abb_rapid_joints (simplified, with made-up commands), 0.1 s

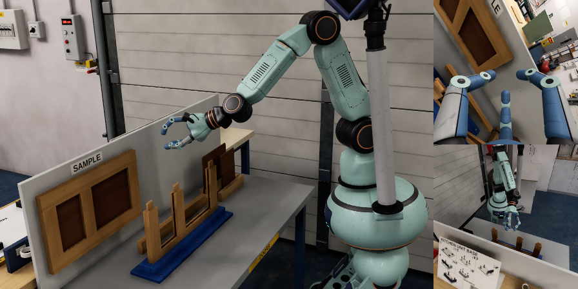R joints -25 10 119 53 -30 28, 577 165 351, 90 0 -44, 16 -93 33, 42, tips 0 -28 147, 26 15 147, -26 15 147. Torso joints 273. Base. Camera 135 1544 839, 19 -92 -33, -98 -19 -4
MoveAbsJ [-24.9,9.7,119.2,53.3,-30.2,27.6], v10, fine, tool0;
g_MoveTo 41.8;
Set_thumb [0.0,-27.7,146.5];
Set_index [25.5,14.9,146.6];
Set_middle [-25.6,14.5,146.6];
Set_torso [272.6];
Set_base [0.0,0.0,0.0];

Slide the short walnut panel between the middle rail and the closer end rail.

MoveAbsJ [-16.8,5.8,120.8,52.3,-17.5,18.4], v400, fine, tool0;
g_MoveTo 28.8;
Set_thumb [0.0,-23.6,146.5];
Set_index [21.5,12.9,146.6];
Set_middle [-21.6,12.6,146.6];
Set_base [-0.2,0.1,0.0];
